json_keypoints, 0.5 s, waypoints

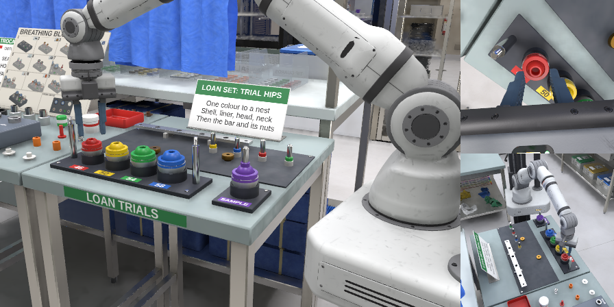R 722 165 83, 1 0 -100, -51 -86 0, 36. Camera -105 752 359, 57 -76 -32, -80 -60 2
{"arm": {"points": [720.9, 164.8, 203.3, 735.8, 188.8, 83.4, 707.3, 140.4, 83.3]}}

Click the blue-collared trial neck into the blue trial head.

{"arm": {"points": [594.9, 18.6, 229.0, 607.6, 39.1, 109.0, 583.2, -2.3, 109.0]}}
